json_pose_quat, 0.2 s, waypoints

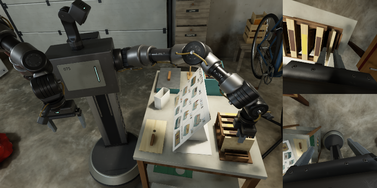R 457 -10 311, 0 0 -100, 0 -100 0, 110. L 495 710 128, -1 0 -100, 96 -28 -1, 23. Base. Camera 957 297 846, -77 0 -64, 9 99 -10
{"right": {"position": [0.457, -0.010, 0.311], "rotation": [0.000, 1.000, 0.000, 0.000], "gripper": 0.110}, "left": {"position": [0.495, 0.710, 0.128], "rotation": [0.001, -0.799, -0.602, 0.004], "gripper": 0.023}, "base": [0.000, 0.000, 0.000]}

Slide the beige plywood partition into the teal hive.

{"left": {"position": [0.494, 0.710, 0.121], "rotation": [0.001, -0.799, -0.601, 0.003]}}
